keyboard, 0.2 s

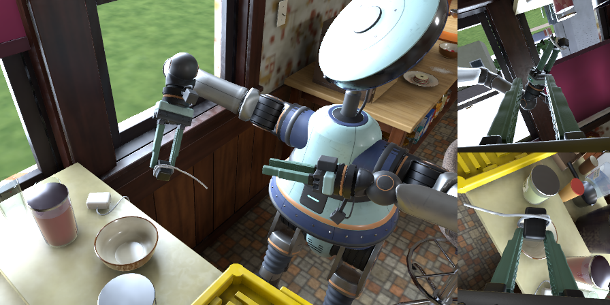R -134 556 665, -18 73 -66, -90 -40 -19, 29. L 108 531 636, -91 12 40, -42 -25 -87, 32. Camera 792, 2 61 79, 100 -3 0

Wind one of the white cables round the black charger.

R> a24 f31 s16 k1 e14 l4 x29 L> d1 f3 s14 i20 q4 l10
